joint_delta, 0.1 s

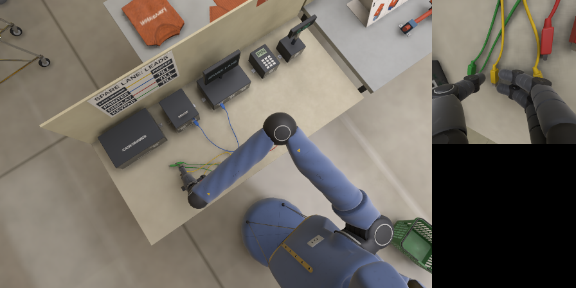R joints 109 1 -113 100 -67 -10 24, 773 184 15, 41 1 -91, -88 28 -39, 25, tips 0 -50 177, 15 -1 168, -15 -4 167. Torso joints 564. Base. Camera 633 99 1339, 12 -12 -99, -69 -72 1

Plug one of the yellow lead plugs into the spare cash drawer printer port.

R500500499501500497501495t500500500i500488492m500500500 B500500500
